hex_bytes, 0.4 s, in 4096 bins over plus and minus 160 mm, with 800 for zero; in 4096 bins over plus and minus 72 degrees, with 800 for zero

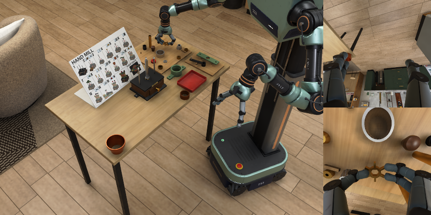R -1 1335 1838, 0 100 0, -94 0 35, 30, tips 0 -25 129, 12 22 131, -12 22 131. L 253 1031 935, -38 89 -23, 51 0 -86, 126, tips 0 75 145, 12 -74 147, -12 -74 147. Base. Camera 1382, -2 73 69, 100 2 0

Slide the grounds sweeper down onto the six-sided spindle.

BEA7EF5977F880A71DE09800800800800800800800800800800800800800800800000800800800800800800800800800800800800
